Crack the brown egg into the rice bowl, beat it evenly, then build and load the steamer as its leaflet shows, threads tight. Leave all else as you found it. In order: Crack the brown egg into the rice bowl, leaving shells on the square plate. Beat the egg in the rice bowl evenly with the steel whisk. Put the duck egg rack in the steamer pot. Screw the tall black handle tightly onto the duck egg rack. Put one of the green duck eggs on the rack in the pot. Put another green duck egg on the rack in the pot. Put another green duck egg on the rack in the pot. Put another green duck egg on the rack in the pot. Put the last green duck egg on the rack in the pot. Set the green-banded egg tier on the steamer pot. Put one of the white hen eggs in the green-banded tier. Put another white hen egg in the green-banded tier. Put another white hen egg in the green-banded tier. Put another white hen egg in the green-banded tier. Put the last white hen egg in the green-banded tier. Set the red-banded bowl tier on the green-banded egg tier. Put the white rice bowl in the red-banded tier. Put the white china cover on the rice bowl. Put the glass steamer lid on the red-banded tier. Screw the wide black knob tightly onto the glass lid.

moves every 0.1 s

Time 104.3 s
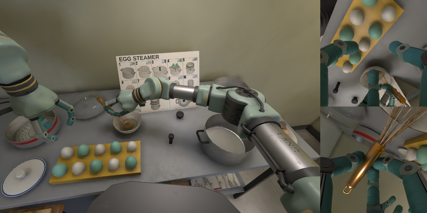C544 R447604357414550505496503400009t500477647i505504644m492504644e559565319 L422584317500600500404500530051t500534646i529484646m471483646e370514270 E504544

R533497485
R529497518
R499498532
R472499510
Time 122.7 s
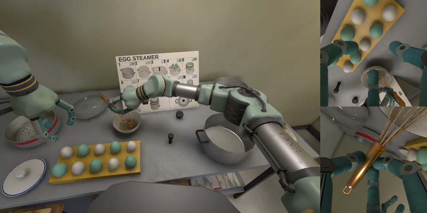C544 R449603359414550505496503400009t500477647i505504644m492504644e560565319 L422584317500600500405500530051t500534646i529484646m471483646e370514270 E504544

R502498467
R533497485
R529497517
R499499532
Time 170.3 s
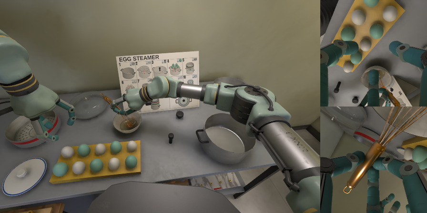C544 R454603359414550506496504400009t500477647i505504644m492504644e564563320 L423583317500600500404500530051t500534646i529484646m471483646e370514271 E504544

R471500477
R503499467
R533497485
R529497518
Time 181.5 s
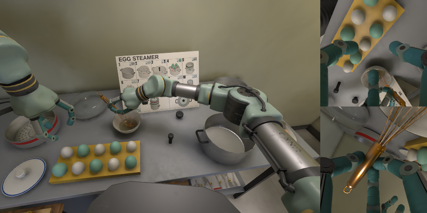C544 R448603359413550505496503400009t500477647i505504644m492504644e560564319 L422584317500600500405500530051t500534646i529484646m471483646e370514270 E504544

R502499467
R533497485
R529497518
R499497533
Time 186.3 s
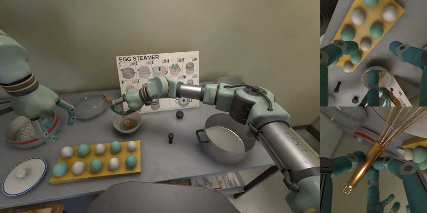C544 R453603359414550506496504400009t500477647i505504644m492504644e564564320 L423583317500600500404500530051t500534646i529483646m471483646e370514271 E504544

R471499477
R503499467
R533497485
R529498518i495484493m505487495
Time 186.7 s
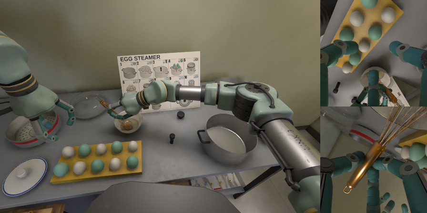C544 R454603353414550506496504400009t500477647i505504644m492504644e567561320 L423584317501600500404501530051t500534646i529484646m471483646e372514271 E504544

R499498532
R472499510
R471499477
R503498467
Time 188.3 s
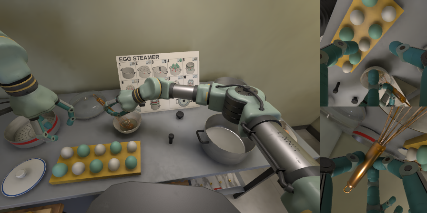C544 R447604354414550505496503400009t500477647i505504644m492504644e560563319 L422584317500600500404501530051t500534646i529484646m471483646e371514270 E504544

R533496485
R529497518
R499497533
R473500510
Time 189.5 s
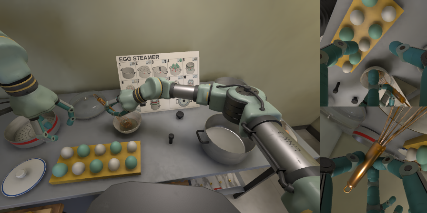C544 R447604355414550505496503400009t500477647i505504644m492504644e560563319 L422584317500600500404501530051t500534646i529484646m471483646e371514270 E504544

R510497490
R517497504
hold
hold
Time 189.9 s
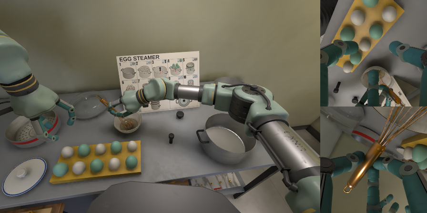C544 R451603356414550505496503400009t500477647i505504644m492504644e563563320 L423584317500600500404500530051t500534646i529484646m471483646e371514271 E504544

hold
R499498498
hold
hold
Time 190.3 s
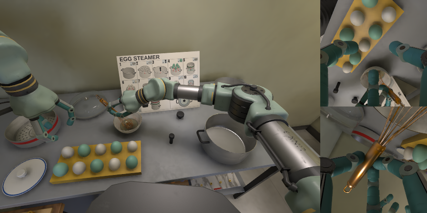C544 R451604356414550505496503400009t500477647i505504644m492504644e564562320 L423584317500600500404500530051t500534646i529484646m471483646e371514270 E504544

hold
hold
hold
R500498508m505486493
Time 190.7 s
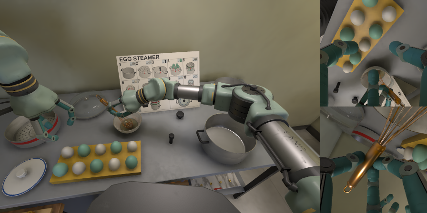C544 R451603356414550505496503400009t500477647i505504644m492504644e563562320 L423584317500600500404500530051t500534646i529484646m471483646e371514270 E504544

R498497513
R491497498
R487497475
R508498472
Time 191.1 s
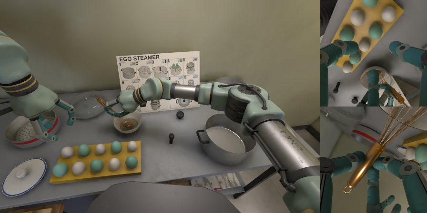C544 R448603354414550505496503400009t500477647i505504644m492504644e561562320 L423584317500600500404500530051t500534646i529484646m471483646e371514270 E504544

R533498490
R526499520
R497498533
R472499509
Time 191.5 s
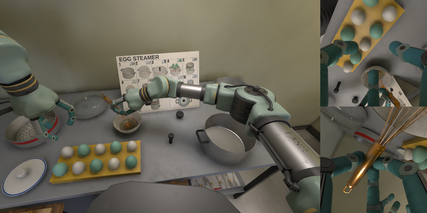C544 R452603360413550505496503400009t500477647i505504644m492504644e564563320 L422584317500600500405500530051t500534646i529484646m471483646e370514271 E504544

R472499476
R504498467
R534496485
R529498518
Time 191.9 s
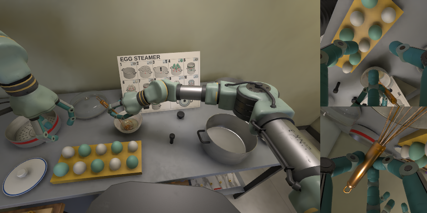C544 R455603353414550506496504400009t500477647i505504644m492504644e567560320 L423584317501600500404501530051t500534646i529484646m471483646e372514271 E504544

R498498532
R472500510
R471499477
R503499468
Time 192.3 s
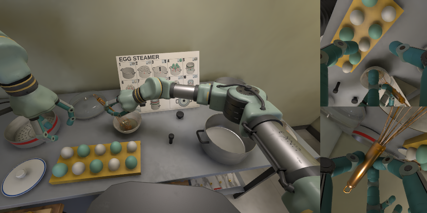C544 R447603354414550505496503400009t500477647i505504644m492504644e560563319 L422584317500600500404501530051t500534646i529484646m471483646e371514270 E504544

R533496485
R529498518
R499498532
R472500510
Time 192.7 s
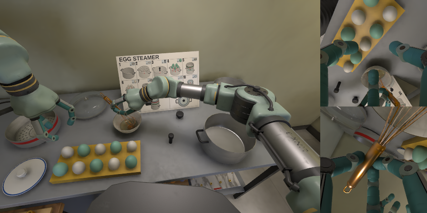C544 R452603360413550505496503400009t500477647i505504644m492504644e564563320 L422584317500600500405500530051t500534646i529483646m471483646e370514271 E504544

R471499477
R503499467
R534497485
R529498517
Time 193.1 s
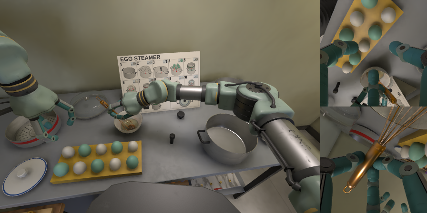C544 R452603352414551506496504400009t500477647i505504644m492504644e567560320 L423584317501600500404501530051t500534646i529484646m471483646e372514270 E504544

R499497532
R472499510
R471499477
R502499468
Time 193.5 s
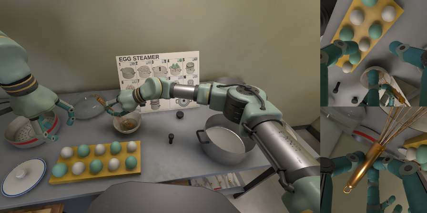C544 R448603356414550505496503400009t500477647i505504644m492504644e560563319 L422584317500600500404500530051t500534646i529484646m471483646e370514270 E504544

R533497485
R529498518
R499498532
R473499510
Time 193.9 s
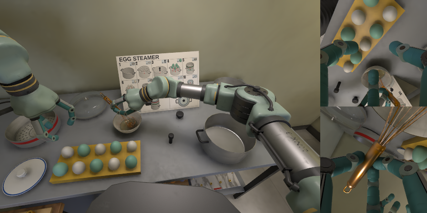C544 R452603360413550505496503400009t500477647i505504644m492504644e564563320 L422584317500600500405500530051t500534646i529483646m471483646e370514271 E504544

R471499477
R503499467
R533497485
R529498518
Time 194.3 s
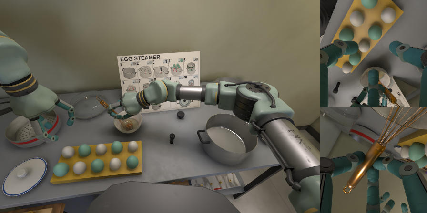C544 R455603353414550506496504400009t500477647i505504644m492504644e567560320 L423584317501600500404501530051t500534646i529484646m471483646e372514270 E504544

R499497533
R472499510
R471499477
R502499467
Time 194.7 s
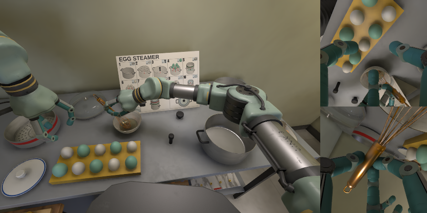C544 R447603354414550505496503400009t500477647i505504644m492504644e560563319 L422584317500600500404501530051t500534646i529484646m471483646e371514270 E504544

R533497485
R529498517
R500498533
R475499512
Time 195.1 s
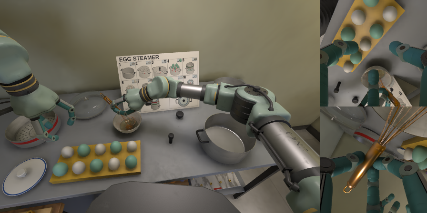C544 R452603360413550505496503400009t500477647i505504644m492504644e564563320 L422584317500600500405500530051t500534646i529483646m471483646e370514271 E504544

R473499481
R492499474
R510497489
R517498504
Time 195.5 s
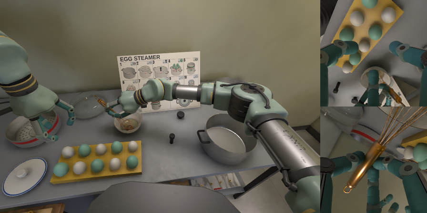C544 R450603354414550506496504400009t500477647i505504644m492504644e564561320 L423584317501600500404501530051t500534646i529484646m471483646e372514270 E504544

R511498504
hold
hold
hold
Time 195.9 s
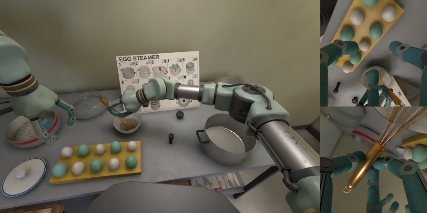C544 R451603356414550505496503400009t500477647i505504644m492504644e564562320 L422584317500600500404500530051t500534646i529484646m471483646e371514270 E504544

hold
R502498498
hold
hold
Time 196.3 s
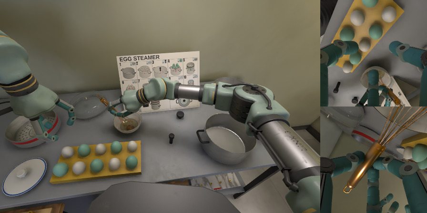C544 R451603356414550505496504400009t500477647i505504644m492504644e564562320 L423584317500600500404500530051t500534646i529484646m471483646e371514270 E504544

hold
hold
hold
hold
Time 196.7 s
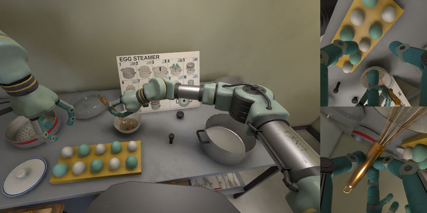C544 R451603356414550505496503400009t500477647i505504644m492504644e564562320 L423584317500600500404500530051t500534646i529484646m471483646e371514270 E504544

hold
R501498500
R499498509
R496498514
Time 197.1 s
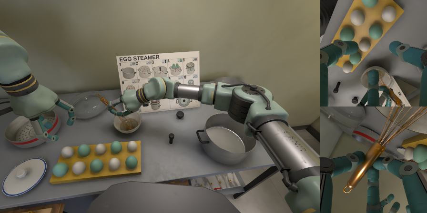C544 R451603357414550505496504400009t500477647i505504644m492504644e563563320 L423584317500600500404500530051t500534646i529484646m471483646e371514270 E504544

R489499497
R487498475
R508498472
R533497490
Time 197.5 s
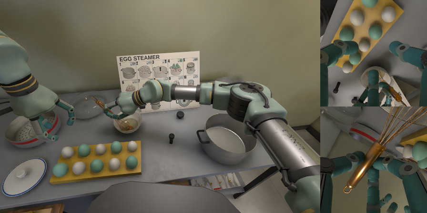C544 R450603352414550505496504400009t500477647i505504644m492504644e562561320 L423584317500600500404500530051t500534646i529484646m471483646e371514270 E504544

R526499519
R497498532
R472499509
R472499477
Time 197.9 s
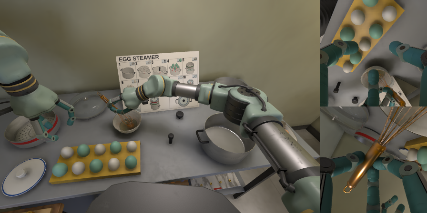C544 R450603360413550505496503400009t500477647i505504644m492504644e560564320 L422584317500600500405500530051t500534646i529483646m471483646e370514270 E504544

R504499467
R534497485
R529498518
R498498533
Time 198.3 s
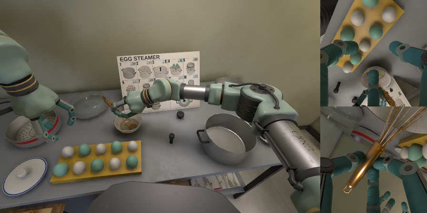C544 R455603357414550506495504400009t500477647i505504644m492504644e568561320 L423584317500600500404500530051t500534646i529484646m471483646e371514271 E504544

R472499510
R471499477
R503499467
R533497485
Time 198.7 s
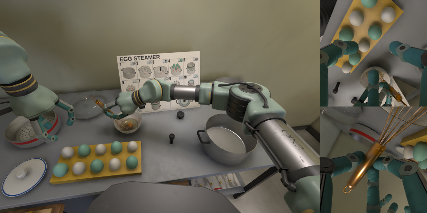C544 R450603352414550505496504400009t500477647i505504644m492504644e563561320 L423584317501600500404501530051t500534646i529484646m471483646e372514270 E504544

R529498518
R499498532
R472499510
R471499477
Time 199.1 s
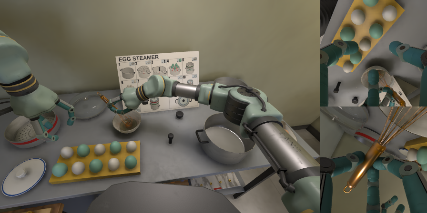C544 R449603359414550505496503400009t500477647i505504644m492504644e560564319 L422584317500600500405500530051t500534646i529484646m471483646e370514270 E504544

R503498467
R533497485
R529498518
R499498533
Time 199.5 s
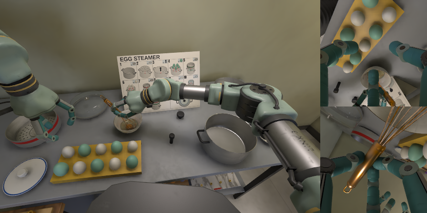C544 R455603357414550506495504400009t500477647i505504644m492504644e568561320 L423584317500600500404500530051t500534646i529484646m471483646e371514271 E504544

R473499510
R471499476
R502499467
R533497485
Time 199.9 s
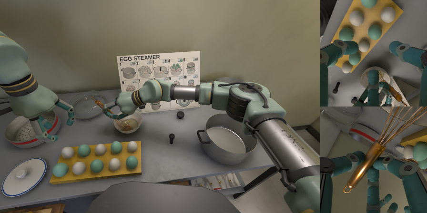C544 R450603352414550505496504400009t500477647i505504644m492504644e562561320 L423584317501600500404501530051t500534646i529484646m471483646e372514270 E504544

R529498518
R499498532
R472499510
R471499477
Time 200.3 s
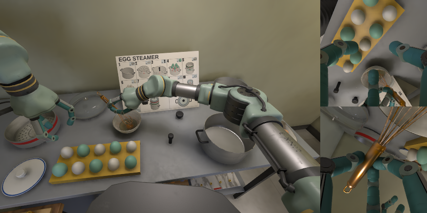C544 R448603359413550505496503400009t500477647i505504644m492504644e560564319 L422584317500600500405500530051t500534646i529484646m471483646e370514270 E504544

R503499468
R533497485
R529497518
R499497532
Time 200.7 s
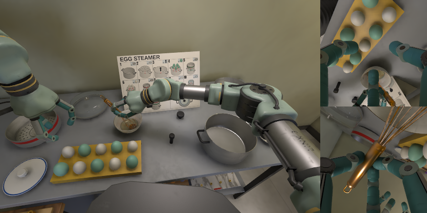C544 R455603357414550506495504400009t500477647i505504644m492504644e568561320 L423584317500600500404500530051t500534646i529484646m471483646e371514271 E504544

R472499510
R471500477
R502499467
R533497485
